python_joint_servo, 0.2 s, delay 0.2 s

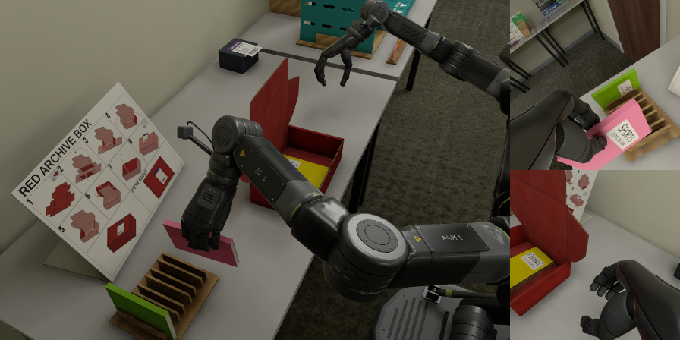R joints 78 53 -42 84 93 -80 11, 579 -270 948, -16 39 -91, 93 38 0, 40, tips 15 20 124, 21 74 125, 4 74 125, -13 75 122, -28 77 110. L joints 123 43 -107 74 71 -103 116, 612 406 974, 14 -2 -99, -1 -100 2, 7, tips 17 -34 124, 21 -56 125, 4 -54 125, -12 -54 121, -28 -57 108. Torso joints 176. Base. Camera 255 804 1647, 35 -63 -69, -89 -46 -3
right.servo_j([1.364, 0.928, -0.728, 1.471, 1.619, -1.388, 0.188])
right.gripper.move(0.040)
right.move_thumb(0.015, 0.020, 0.124)
right.move_index(0.021, 0.074, 0.125)
right.move_middle(0.004, 0.074, 0.125)
right.move_ring(-0.013, 0.075, 0.122)
right.move_little(-0.028, 0.077, 0.110)
left.servo_j([2.153, 0.756, -1.869, 1.292, 1.231, -1.805, 2.017])
left.gripper.move(0.007)
left.move_thumb(0.017, -0.034, 0.124)
left.move_index(0.021, -0.056, 0.125)
left.move_middle(0.004, -0.054, 0.125)
left.move_ring(-0.012, -0.054, 0.121)
left.move_little(-0.028, -0.057, 0.108)
torso.move(0.176)
base.move(0.000, 0.000, 0.000)

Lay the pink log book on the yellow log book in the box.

right.servo_j([1.361, 0.927, -0.729, 1.470, 1.618, -1.385, 0.186])
right.move_thumb(0.015, 0.019, 0.124)
right.move_ring(-0.013, 0.074, 0.122)
left.servo_j([2.149, 0.879, -1.757, 1.614, 1.470, -1.804, 2.282])
left.gripper.move(0.000)
left.move_thumb(0.016, -0.054, 0.117)
left.move_index(0.020, -0.047, 0.121)
left.move_middle(0.005, -0.048, 0.122)
left.move_ring(-0.013, -0.054, 0.121)
left.move_little(-0.027, -0.057, 0.109)
torso.move(0.177)
